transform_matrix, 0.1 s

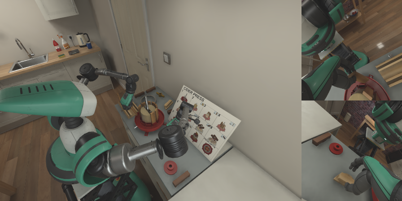R 464 -253 75, 0 -1 -100, -98 19 0, 44, tips 15 18 124, 24 76 125, 6 76 125, -10 40 66, -21 38 59. L 389 78 207, 27 6 -96, 95 -17 26, 6, tips 15 -37 124, 24 -58 125, 6 -57 125, -10 -43 56, -22 -42 51. Base. Camera 59 -579 831, 48 60 -64, 72 -69 -11
right matrix: -0.194 -0.981 -0.003 0.464 -0.981 0.194 -0.005 -0.253 0.006 0.002 -1.000 0.075; gripper: 0.044; thumb: 0.015 0.018 0.124; index: 0.024 0.076 0.125; middle: 0.006 0.076 0.125; ring: -0.010 0.040 0.066; little: -0.021 0.038 0.059
left matrix: 0.145 0.952 0.268 0.389 0.984 -0.166 0.059 0.078 0.100 0.255 -0.962 0.207; gripper: 0.006; thumb: 0.015 -0.037 0.124; index: 0.024 -0.058 0.125; middle: 0.006 -0.057 0.125; ring: -0.010 -0.043 0.056; little: -0.022 -0.042 0.051
base: 0.000 0.000 0.000

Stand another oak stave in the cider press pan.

right matrix: -0.194 -0.981 -0.003 0.465 -0.981 0.194 -0.005 -0.253 0.005 0.002 -1.000 0.075; thumb: 0.015 0.017 0.124; index: 0.024 0.077 0.125; middle: 0.006 0.077 0.125; ring: -0.010 0.040 0.065; little: -0.021 0.039 0.059
left matrix: 0.400 0.866 0.300 0.385 0.910 -0.416 -0.012 0.055 0.114 0.278 -0.954 0.210; gripper: 0.000; thumb: 0.016 -0.055 0.117; index: 0.022 -0.048 0.122; middle: 0.005 -0.047 0.121; little: -0.021 -0.041 0.051
